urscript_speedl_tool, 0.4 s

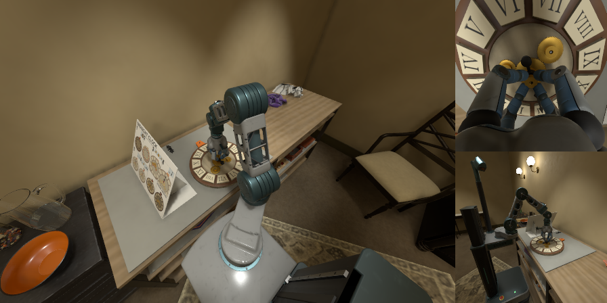R -54 672 571, 0 100 0, -93 0 36, 20, tips 0 -20 157, 20 0 158, 0 19 157, -20 0 157. Base. Head -41 48. Camera 1566, 0 74 67, 100 0 0

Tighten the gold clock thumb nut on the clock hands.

speedl(in_tool([0.000, 0.000, -0.001, 0.00, 0.00, 1.26]), a=5)
rq_move(248)
set_thumb([0.000, 0.001, 0.001])
set_index([0.001, 0.000, 0.000])
set_middle([0.000, 0.001, 0.002])
set_ring([0.002, 0.000, 0.002])
set_base([0.000, 0.000, 0.000])
set_head([0.00, 0.00])
